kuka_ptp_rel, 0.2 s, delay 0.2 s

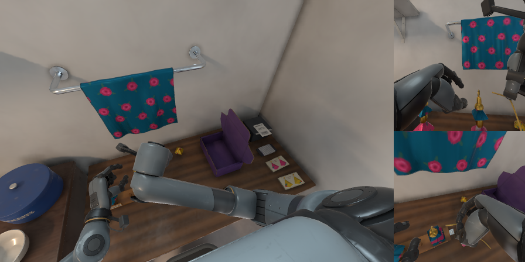R joints 18 13 -55 118 -5 -106 109, 448 32 968, 5 41 -91, 73 -64 -25, 0, tips 17 38 108, 24 49 109, 6 45 65, -13 42 58. L joints -6 63 -52 119 -77 -50 158, 455 142 976, 70 -46 -54, -71 -38 -60, 14, tips 16 -25 123, 25 -67 125, 6 -44 75, -13 -41 66. Torso joints 740. Base. Camera 124 -26 1492, 62 -22 -75, -33 -94 0

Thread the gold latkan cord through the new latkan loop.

R: PTP_REL {A1 0.00, A2 0.03, A3 0.06, A4 -0.07, A5 0.07, A6 0.10, A7 -0.03}
L: PTP_REL {A1 0.08, A2 -0.11, A3 -0.03, A4 -0.10, A5 0.05, A6 0.05, A7 -0.06}
L: GRIP(14.0)
